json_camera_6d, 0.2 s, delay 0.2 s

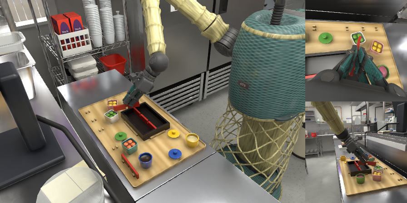R -109 -1 1123, -59 72 36, -21 -57 79, 7. Base. Camera 739, -4 -82 -57
{"arm": {"position": [-0.109, -0.001, 1.123], "rotation": [-0.781, -0.390, -0.489, -0.212, -0.571, 0.793], "gripper": 0.007}, "base": [0.000, 0.000, 0.000]}

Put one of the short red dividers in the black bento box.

{"arm": {"position": [-0.061, 0.000, 1.123], "rotation": [-0.708, -0.261, -0.656, -0.489, -0.489, 0.723], "gripper": 0.000}, "base": [0.000, 0.000, 0.000]}
